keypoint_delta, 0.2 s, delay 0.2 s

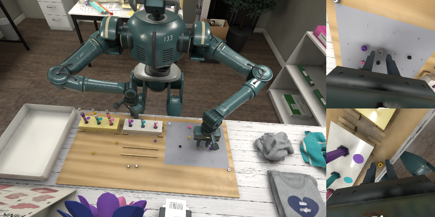R -133 824 617, 0 100 0, -67 0 75, 28. L 216 791 431, 0 100 0, -100 0 6, 32. Base. Camera 1647, 3 77 64, 100 -3 0

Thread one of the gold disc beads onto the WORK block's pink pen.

R500500500488500513511500488 B500500500
